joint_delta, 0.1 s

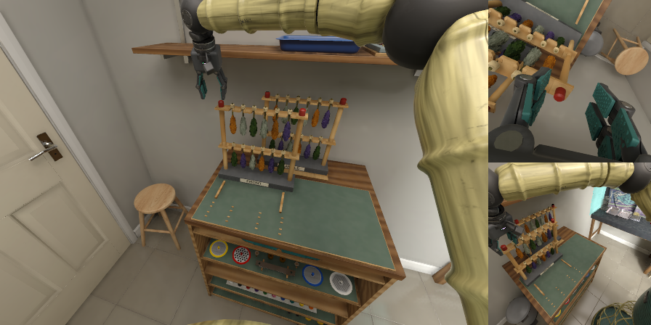R joints 129 -3 71 68 117 78 -121, 787 274 447, 33 4 -94, -12 99 0, 60. Torso joints 645. Camera 135 19 648, 78 17 -60, 21 -98 0

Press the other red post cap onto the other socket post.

done
